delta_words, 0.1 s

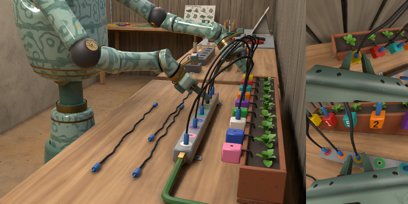R 191 372 1304, 76 64 11, 14 1 -99, 28. L 387 313 1512, 57 65 -50, -67 1 -75, 28. Base. Camera 439, 0 29 96, 100 0 0

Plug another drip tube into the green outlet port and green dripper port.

R left 1 down 2 near 1 tipaway 0 L left 2 down 3 away 1 tipaway 0 B500500500
